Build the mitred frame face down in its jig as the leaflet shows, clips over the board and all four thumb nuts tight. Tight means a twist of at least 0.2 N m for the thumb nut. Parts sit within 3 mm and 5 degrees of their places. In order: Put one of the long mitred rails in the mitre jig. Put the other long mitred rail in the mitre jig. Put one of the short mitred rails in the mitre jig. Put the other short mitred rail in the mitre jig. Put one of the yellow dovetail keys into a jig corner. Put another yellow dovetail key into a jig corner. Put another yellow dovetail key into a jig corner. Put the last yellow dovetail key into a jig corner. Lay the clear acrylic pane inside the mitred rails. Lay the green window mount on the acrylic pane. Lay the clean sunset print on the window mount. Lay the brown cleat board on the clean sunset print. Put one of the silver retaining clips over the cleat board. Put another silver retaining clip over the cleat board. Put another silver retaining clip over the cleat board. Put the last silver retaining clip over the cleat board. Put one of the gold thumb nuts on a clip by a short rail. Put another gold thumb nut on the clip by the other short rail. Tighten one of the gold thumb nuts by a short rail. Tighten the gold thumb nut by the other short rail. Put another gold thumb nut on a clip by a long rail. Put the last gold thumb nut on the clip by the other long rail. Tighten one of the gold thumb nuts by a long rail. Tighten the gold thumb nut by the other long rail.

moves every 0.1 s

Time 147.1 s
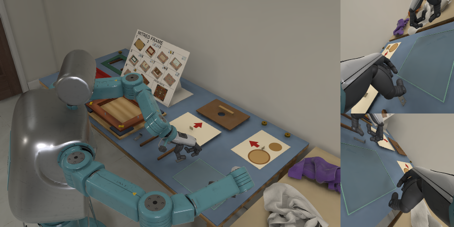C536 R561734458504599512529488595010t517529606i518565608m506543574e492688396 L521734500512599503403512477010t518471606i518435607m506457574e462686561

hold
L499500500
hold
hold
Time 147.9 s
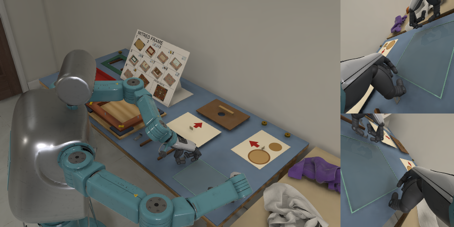C536 R561743458503599512529488595010t517529606i518565608m506543574e492692396 L521743500511599503403511478010t518471606i518435607m506457574e462693561

R498515502 L502515498e499518496
R496505504 L504506495e499512495
R495502505 L505503495t500500501
R495502505 L505503494
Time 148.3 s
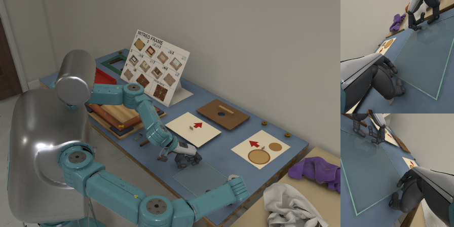C536 R559746460504599512529488595010t517529606i518565608m506543574e492693396 L522746499512599503403512478010t517471605i518435607m506457574e461698559

L504503496
Lt503501502
R498502503t504500501
Lt505501502
Rt505500501
R498502503t506500500 L502503498t506500501
R498500503 L502501498t507500501
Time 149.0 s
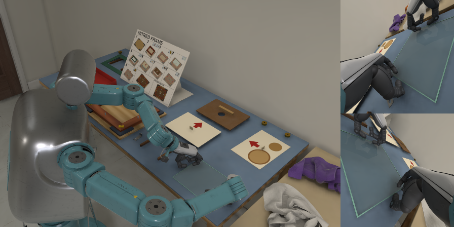C536 R559746460504599512529488595011t515528607i518565608m506543574e492693396 L523746499511599503403512478010t514471606i518435607m506457574e461698558

R498495503t507500500 L502496498
R498486503 L502487498t508500501
R498474503t507501499 L501475497
R497464503t507502498e498484498 L501463498t507497499
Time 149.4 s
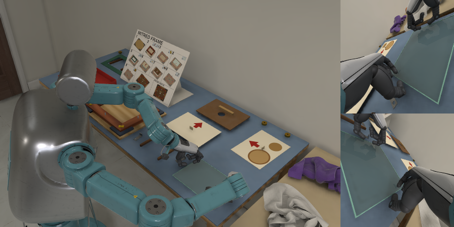C536 R559741460504599512529488595012t516527608i518565608m506543574e492691395 L523741499511599503403512478013t517474609i518435607m506457574e462696559

R492465510500501501500 L498465506500501500500
R483474523500504501500t506503498 L492474521500503500500t507495497
R476486534500506501500 L487485534499505500500e492492542
R471494540500507500500t506504498 L485492542499506500500t507493496e487496551
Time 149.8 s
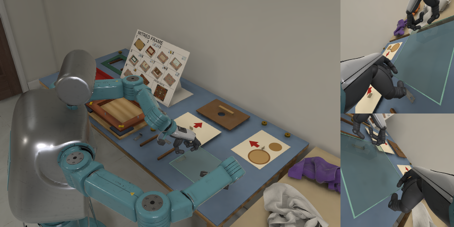C536 R554730466504599511533488594012t517527607i518565608m506543574e491686394 L520731507511599503402512482014t517475608i518435607m506457574e460691569

R469498543501507500500 L484496544500507500500e483499552
R468499544501507501500 L483498545500507500500t506492496e479501551
R468499545501507501500t506505497 L483498545499507500500t506492496e474501549
R467499545500507500500 L483498544499507500500t506492496e470501547
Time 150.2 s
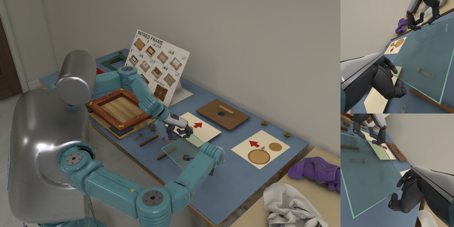C536 R543730482505599511542488590012t517527607i518565608m506543574e492683396 L512730527512599501401512492012t517473607i518435607m506457574e451691591

R467499545501507500500 L483498544500507500500t502496498i500501499
R467499545501507500500t506506497 L483499543500507500500t501495499i500504499m500500498
R467499545501508500500 L483499543499507501500m500500497
R467498545501508500500e514487531 L483498543499507501500t504498500i500499501m500500501
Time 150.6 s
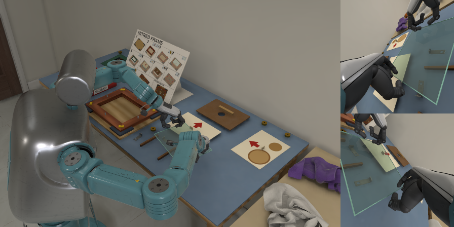C536 R530730499507599510551488585011t518528606i518565608m506543574e496679404 L505730546512599500401512502010t513472607i518438607m506457572e436693609

R468498544501507500500e515490538 L483498543500507500500
R468498544500507500500e514492541 L483499542500508500500t506498499e455497528
R470499541500507501500e513494541 L485499538500507500500e458496522
R474498535501506500500e509494538 L487497532499506500500t507497497
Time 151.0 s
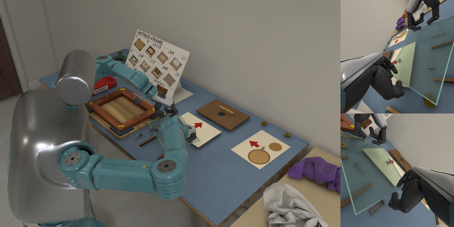C536 R519730515507599509560489579010t518529606i518565608m506543574e501676419 L498730565512599499401512512011t513473608i518435608m506457574e417692620

R481499525501504500500 L491498520t508497497
R490499514 L497499507t509497497
Rt505504499 L500499498t509496497
Lt509496497
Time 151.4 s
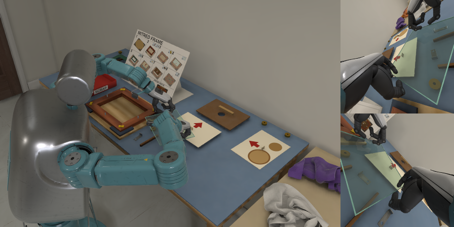C536 R515730521508599509562488577010t517529606i518565608m506543574e503675425 L495730571512599499402512515011t515472607i518435608m506457575e410692623

hold
Lt508496497
Lt508495497
hold
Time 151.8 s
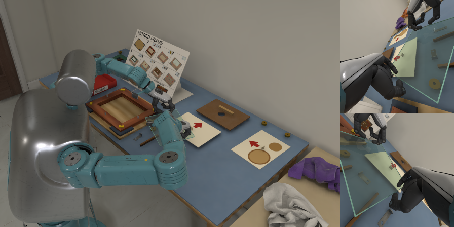C536 R515730521508599509562488577011t516528607i518565608m506543574e503675425 L495730571511599499402512515011t517472606i518435608m506457575e410692623

Rt507505497 Lt508495497 B499502503
Rt507506497 B495506513
B490511529
B484517545
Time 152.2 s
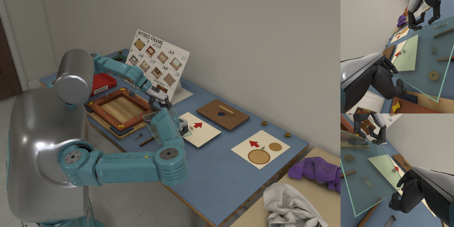C536 R510730528507599509559488580011t516528607i518565608m506543574e502675431 L489730578511599499401511511010t517472606i518435608m506457575e401692626

Rt508506497 B480522557
B477525564
B476526567
B477525565
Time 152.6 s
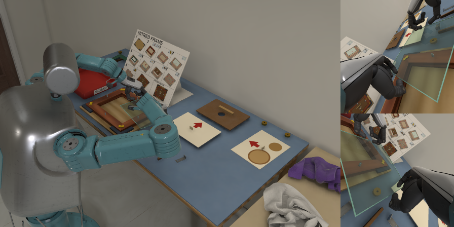C536 R486730558505599510543488590011t516528607i518565608m506543574e497675462 L456730603512599501401512492010t517471606i518435608m506457575e361692634

Rt508507496 B479522559
B483518548
L504498493500501500500 B489512533
Rt509506497 Lt508495498 B495506516
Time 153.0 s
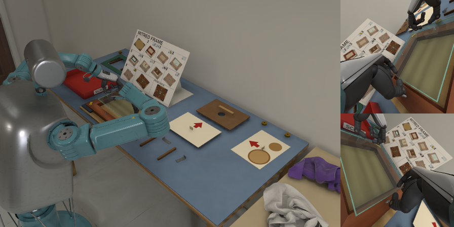C536 R464730578504599511529488595010t517529606i518565608m506543574e489675484 L427730618511599503403512478010t517471606i518435608m506457575e329692634

Rt509506497
hold
hold
hold
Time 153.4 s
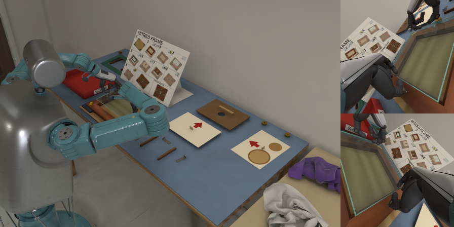C536 R463730578504599511529488595010t517529606i518565608m506543574e488675485 L426730618511599503403511478011t517472607i518435608m506457575e328692634

R492502506 L505502493499500499500
R491506508501500501500 L507505491499500498500
R491505508 L507504490t508494497
hold
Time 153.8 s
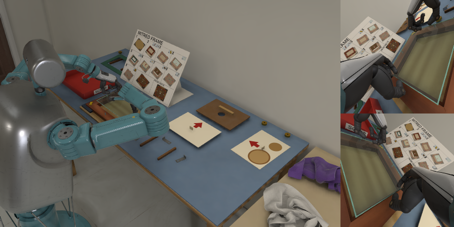C536 R463732579503599511529488595011t516528607i518565608m506543574e488677486 L426732618512599503403512477012t515473608i518435608m506457575e328693634

Rt511507497 Lt511492495
hold
Lt512491494
Rt512508495 Lt512490494
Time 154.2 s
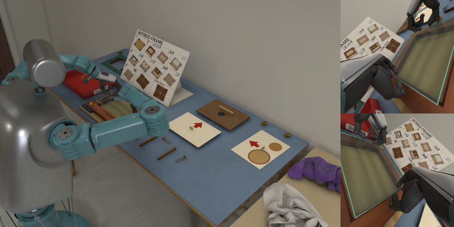C536 R463732580503599511529488595012t515527608i518565608m506543574e488677486 L426732618512599503403512477012t514473607i518435608m506457575e328693634

Rt512509495
Lt513490494
Rt512510494 L505498491
R492501505500500503500 L504501490498500501500t514490495
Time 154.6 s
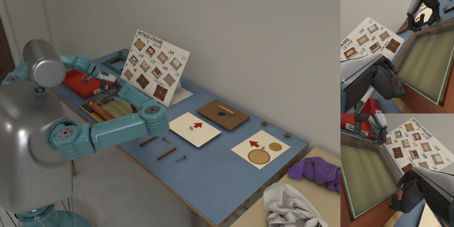C536 R463732579504599511528488595012t515527607i518565608m506543574e488677486 L426732618512599503403512477012t515473607i518435608m506457575e328693634

R490507504497500506500t513510494 L503505489495500505500
R490510504497500507500 L504508489495500507500
R491510505498500505500 L505507490t515490495
R492506505500500504500t514510495 L505505490498500502500
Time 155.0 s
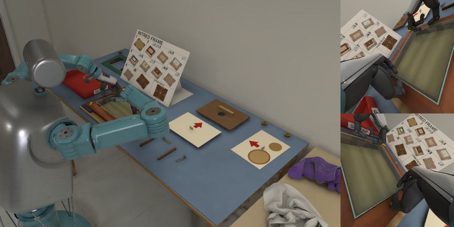C536 R462737579497600507529494596012t515527607i518565608m506543574e489679487 L425735618505600499403504477012t515473607i518435608m506457575e330694634

R491502506499500504500 L506502491497500502500
R492500505 L507500490497500502500
R493498504 L508499489
R493497504499500501500t515510495 L508499489498500499500t515490495
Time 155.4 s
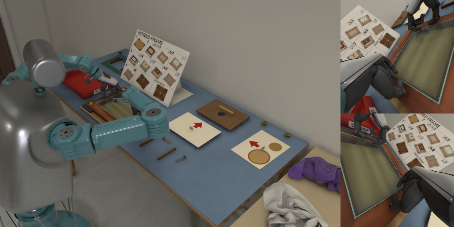C536 R462738578494600505529497596012t516527607i518565608m506543574e489680486 L425737617501600497403501477012t516473607i518435608m506457575e331694634

R493497506498500501500 L507501490497500499500
R492498507497500502500 L507502492495500500500
R493498508497501503500 L507501492495500501500
R493497509498501503500 L508499493496500502500
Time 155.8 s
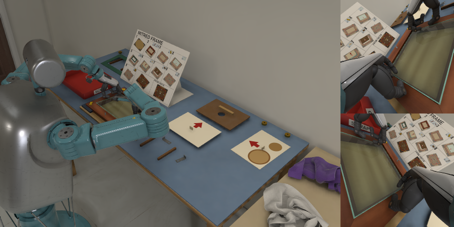C536 R463738578492600501529502596012t516527607i518565608m506543574e488679488 L426738618500600492403499477013t517474608i518435608m506457575e331695634

R494497510499500503500 L509498493497499502500
R496497508 L509498495
R497498505 L506498495
R498498503496501502500 L505498496498500503500
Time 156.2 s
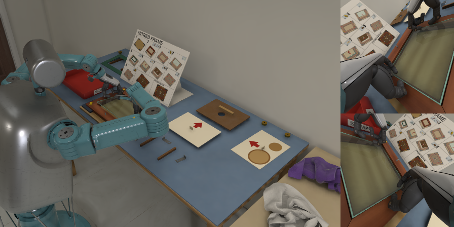C536 R464738579490599499528504596013t519526608i518565608m506543574e488679488 L426738619498599490403496477013t518474608i518435608m506457575e333695634

R499498504489500504500e494491517 L505497497496501510500t513488495
R499497506484499505500e491489525 L507497497495502516500t511488495
R499496507482499506500e489492530 L507497497495502519500
R498493506486499505500e490494525 L506494497496501515500t509489495
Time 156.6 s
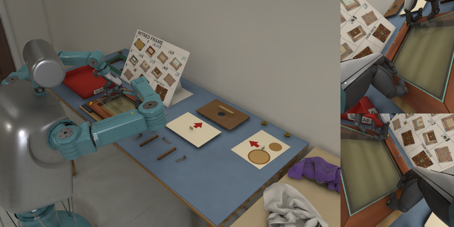C536 R465738579484597479526524593012t522527607i518564607m506543574e486677496 L426738620479596485405476480012t522474608i518436607m506457575e342692634

R498489503492499503500t505510496 L504490497498500508500
R502483498500501499500t494497502 L499482502501499499500t495503501
R502477497508502497500t491493504 L497476502503499492500t491507503
R502478497510501497500t492493503 L497478502503499491500t491507503
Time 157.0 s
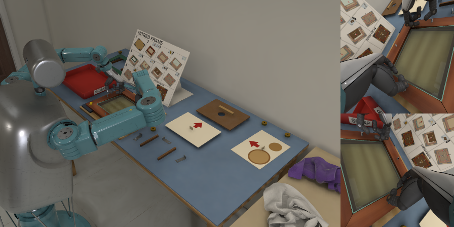C536 R465731579483596478526526593006t524533605i518565608m506543574e485674496 L427731620477596485405474480006t525467605i518435608m506457575e344689634

R501488498t494496501 L498488500501499495500t493504502
R500497500 Lt495502501
hold
Rt499500500
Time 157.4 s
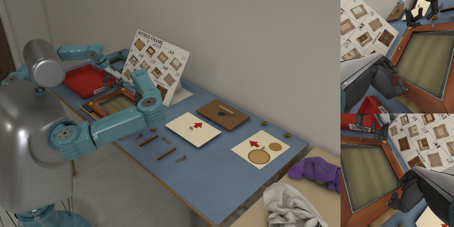C536 R465729579484597483526521594010t518529606i518565608m506543574e486673494 L427728620482597485405479479010t518471607i518435608m506457575e342688634

L500500500
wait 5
R502501500 L502501500
hold
hold
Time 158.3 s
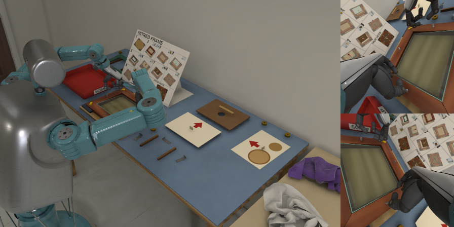C536 R465729579484597483526521594010t518529606i518565608m506543574e486673494 L427729620482597485405479479010t517471607i518435608m506457575e342688634

hold
L495498482504484495500
L491497465508468490500
R500499499 L488496455511460488500
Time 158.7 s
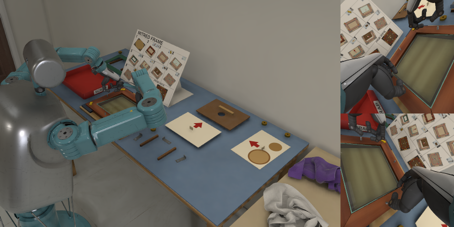C536 R465729579484597483526521594010t518529606i518565608m506543574e486673494 L426728613491599488410486458010t517471607i518435608m506457575e340687634

L489497454512459488500
L491497455513459490500
L492497457514460493500e579479473
L494500462513465496500e577462462
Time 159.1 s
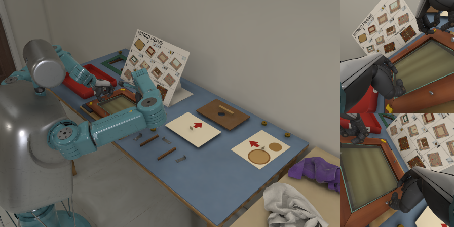C536 R465729579484597482526521594010t518529606i518565608m506543574e486673494 L422727595508600506448509415010t517471607i518435608m506457575e361683629

L495507472511474498500e559460460
L496510483507484500500e537471468
L498507493503493500500
hold
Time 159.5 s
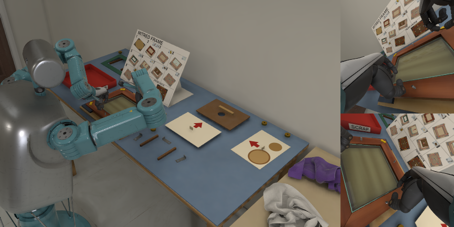C536 R465729579484597483526521594010t518529606i518565608m506543574e486673494 L421730587507598519471520406010t517471607i518435608m506457575e378671617

hold
hold
L500511499e503498497
L500521500e506499494
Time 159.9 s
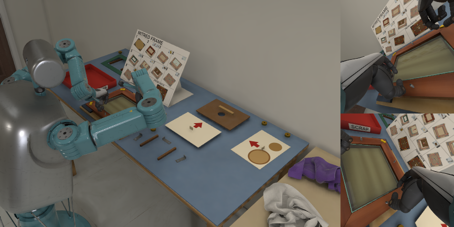C536 R465729579484597483526521594010t518529606i518565608m506543574e486673494 L421733587507598519472520406010t517471607i518435608m506457575e378671616

L500521500e506498494
L500514500e504496495
L501506501e502493495
L503502503e500493497
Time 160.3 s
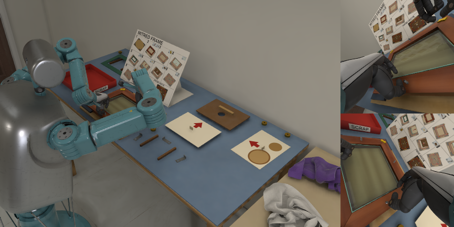C536 R465729579484597483526521594010t518529606i518565608m506543574e486673494 L421737587507598519472520406010t517471607i518435608m506457575e380669614

L504501504
L504501503
L503501504t501500500
L503501503
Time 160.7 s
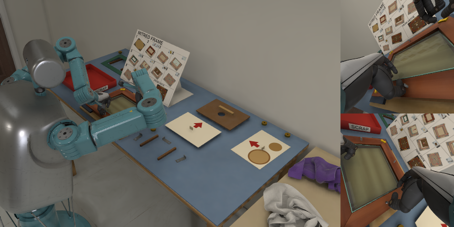C536 R465729579484597483526521594010t518529606i518565608m506543574e486673494 L422738589507598518471520406010t517471606i518435608m506457575e380668614

L502500502
L501499501
L500496501
L500491501
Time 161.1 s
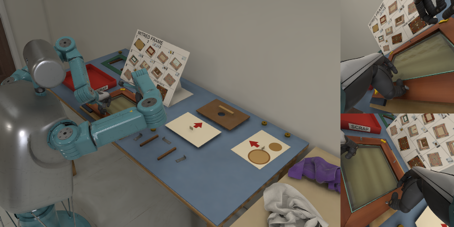C536 R465729579484597483526521594010t518529606i518565608m506543574e486673494 L423736589507598518471520406010t518471606i518435608m506457575e379668614

L500483500e495483496
L500478500e494473492
L500484500e495480493
hold
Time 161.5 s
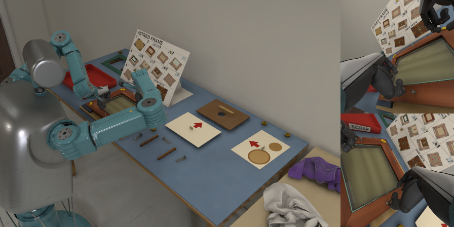C536 R465729579484597483526521594010t518529606i518565608m506543574e486673494 L423730589507598519471520406010t518471606i518435608m506457575e377660613

hold
hold
hold
L496500496
L492500493
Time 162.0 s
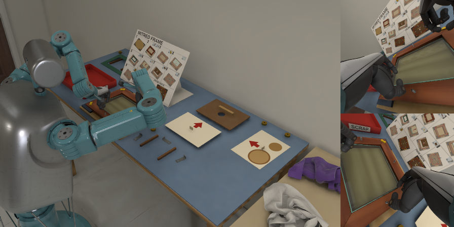C536 R465729579484597483526521594010t518529606i518565608m506543574e486673494 L422730588507598519472520406010t518471606i518435608m506457575e377660613

L493500494
hold
hold
hold
L500511500
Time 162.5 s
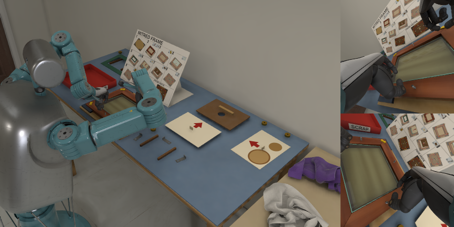C536 R465729579484597483526521594010t518529606i518565608m506543574e486673494 L421730587507598519471520406010t518471606i518435608m506457575e377660612

L500521499
L501521499
L501514500
L501507502
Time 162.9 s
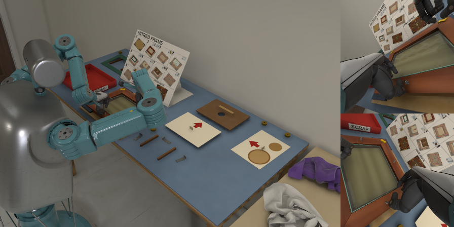C536 R465729579484597483526521594010t518529606i518565608m506543574e486673494 L421737587507598519471520406010t518471606i518435608m506457575e380664612

L503502503
L504501503
L504501503
L503501504
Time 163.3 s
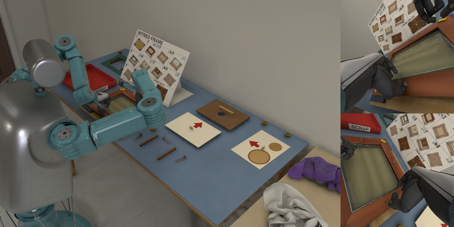C536 R465729579484597483526521594010t518529606i518565608m506543574e486673494 L422738588507598518471520406010t517471606i518435608m506457575e380665612

L503501504
hold
L501499501e501495496
L500495501e500495496
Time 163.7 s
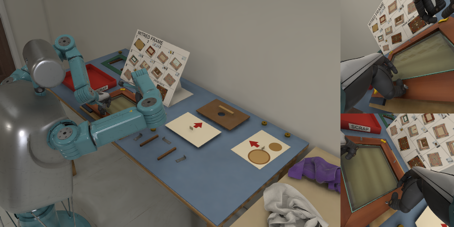C536 R465729579484597483526521594010t518529606i518565608m506543574e486673494 L423737589507598518471520406010t518471606i518435608m506457575e379664613

L500491500e497493499
L500483500
L500478500
L500485500
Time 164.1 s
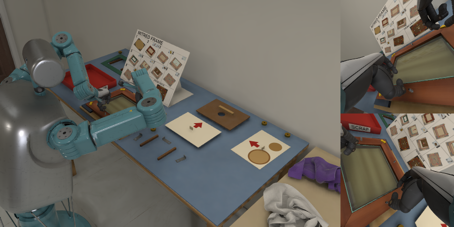C536 R465728579484597483526521594010t518529606i518565608m506543574e486673494 L423731589507598519471520406010t518471606i518435608m506457575e377660612

hold
L500499500
hold
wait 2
L496500497
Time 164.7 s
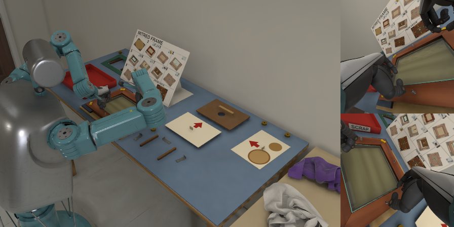C536 R465729579484597483526521594010t518529606i518565608m506543574e486673494 L423730589507598519471520406010t518471606i518435608m506457575e377659612

L492500493
L493500494
hold
hold
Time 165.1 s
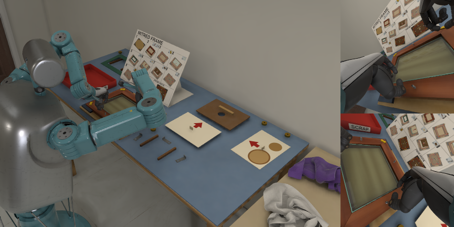C536 R465729579484597483526521594010t518529606i518565608m506543574e486673494 L420730587507598519471520406010t518471606i518435608m506457575e377659612

hold
L500511500
L501521500
L501521500
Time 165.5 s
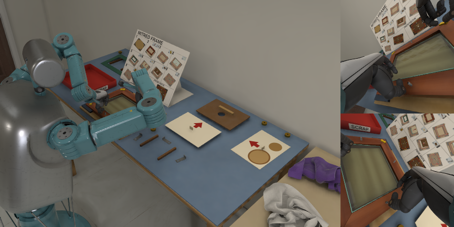C536 R465729579484597483526521594010t518529606i518565608m506543574e486673494 L421735587507598519471520406010t518471606i518435608m506457575e379662612

L501514499
L501507501
L502503503
L503501504
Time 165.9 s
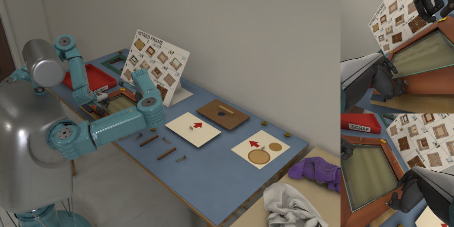C536 R465729579484597483526521594010t518529606i518565608m506543574e486673494 L421738588507598518471520406010t518471606i518435608m506457575e380665612

L504501504
L504501504
L503501503
L502500502
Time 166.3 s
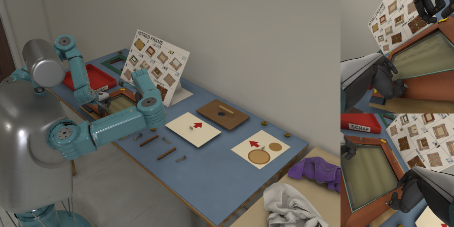C536 R465729579484597483526521594010t518529606i518565608m506543574e486673494 L423738589507598518471519406010t518471606i518435608m506457575e380665613

L501499501
L500495501e499493497
L500490501
L500483500
